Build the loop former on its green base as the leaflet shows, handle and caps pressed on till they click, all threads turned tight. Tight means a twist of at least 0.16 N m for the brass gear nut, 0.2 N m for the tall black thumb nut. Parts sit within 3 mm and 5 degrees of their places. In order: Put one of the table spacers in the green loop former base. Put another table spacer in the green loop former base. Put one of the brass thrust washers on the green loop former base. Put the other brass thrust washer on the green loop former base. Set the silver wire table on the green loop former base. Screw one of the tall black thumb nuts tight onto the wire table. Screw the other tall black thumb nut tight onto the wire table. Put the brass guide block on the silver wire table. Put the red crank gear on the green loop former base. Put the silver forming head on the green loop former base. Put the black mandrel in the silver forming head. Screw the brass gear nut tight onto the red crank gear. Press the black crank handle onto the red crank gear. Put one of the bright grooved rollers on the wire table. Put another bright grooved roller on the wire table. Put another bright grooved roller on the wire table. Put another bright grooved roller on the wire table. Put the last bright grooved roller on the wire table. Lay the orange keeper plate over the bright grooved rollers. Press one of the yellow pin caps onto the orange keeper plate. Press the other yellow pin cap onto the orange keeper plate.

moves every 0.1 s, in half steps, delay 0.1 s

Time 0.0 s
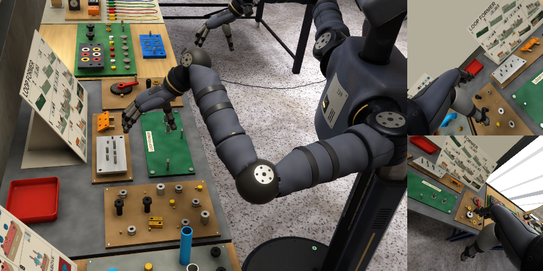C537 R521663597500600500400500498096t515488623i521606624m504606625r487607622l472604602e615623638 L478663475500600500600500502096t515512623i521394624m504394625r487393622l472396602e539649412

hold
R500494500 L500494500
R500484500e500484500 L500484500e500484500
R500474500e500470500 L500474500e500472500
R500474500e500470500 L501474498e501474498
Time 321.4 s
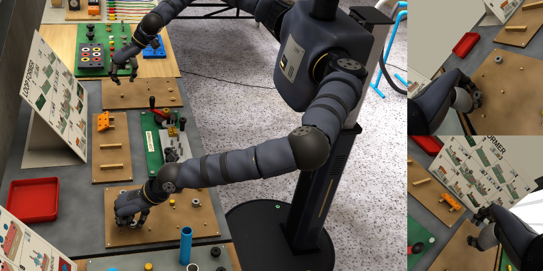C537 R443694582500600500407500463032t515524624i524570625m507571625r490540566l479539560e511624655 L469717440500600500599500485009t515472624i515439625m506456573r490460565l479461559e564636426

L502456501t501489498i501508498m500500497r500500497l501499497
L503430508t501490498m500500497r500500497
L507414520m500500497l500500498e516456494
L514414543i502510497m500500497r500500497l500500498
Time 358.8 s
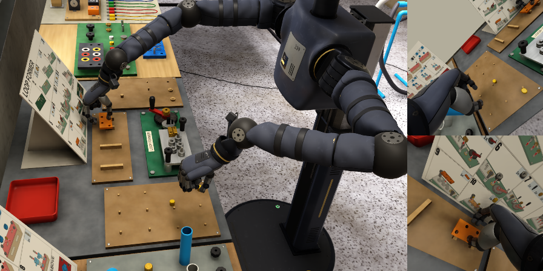C537 R428714551521598505404521480032t515524624i524571625m507571625r490540566l478539560e496638608 L508693451500600500600500503015t515475624i515432626m507457573r490460566l479461559e603629417

R521506507
R519504506t500496500
R512500503
R504492502t501498501e500486504
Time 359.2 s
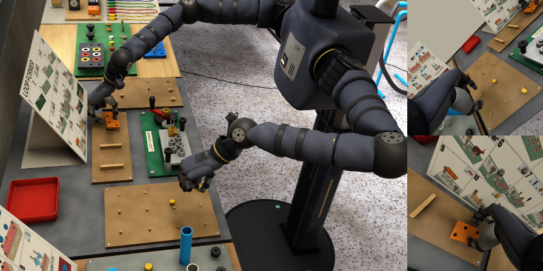C537 R432715552521598505404522480036t515521624i524571625m507572625r490540566l478539560e496637612 L508693451500600500600500503015t515475624i515432626m507457573r490460566l479461559e603629417

Rt501500501
Rt500502500
Rt500503500
hold
R500496500t500497500i500505500m500504500 Le502512501
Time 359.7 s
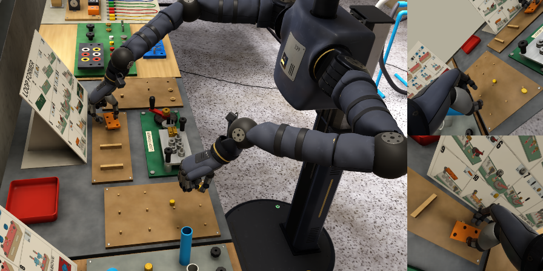C537 R432714552521598505404522480035t515521625i524571625m507572625r490540566l478539560e496635612 L508693451500600500600500503015t515475624i515432626m507457573r490460566l479461559e603629417

R500486500500500504500t500490500i500511500m500511500
R502476501499500506500
R506474502497500512500
R509482504495500517500
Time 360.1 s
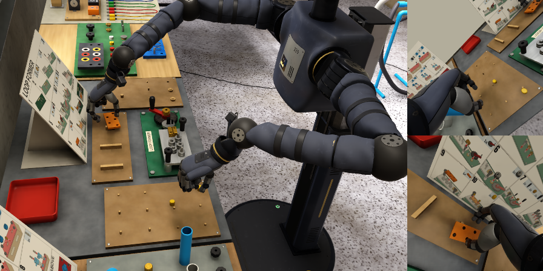C537 R432711552519598505404519480051t515514625i524580625m507580625r490540566l478539560e496634614 L508693451500600500600500503015t515475624i515432626m507457573r490460566l479461559e604631417

R509490504494500519500
R507496503497500518500
R508502501498500514500
R504502500497500512500
